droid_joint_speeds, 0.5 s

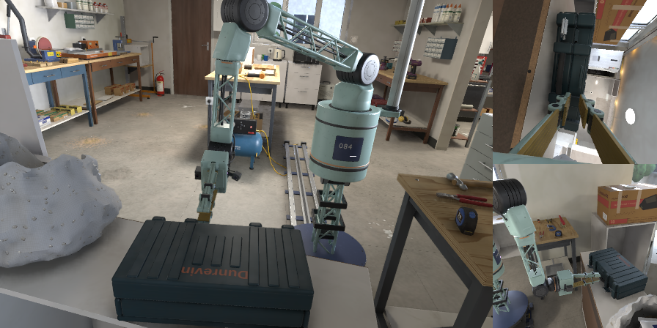R joints 51 70 107 127 79 -87, 808 -528 936, 99 4 -14, 14 1 99, 24. Torso joints 241. Camera 1535 -377 1396, -92 -6 -39, -9 99 6

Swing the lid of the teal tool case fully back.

[-0.13, 0.08, 0.07, 0.14, 0.26, -0.12, 0.86, 0.000]
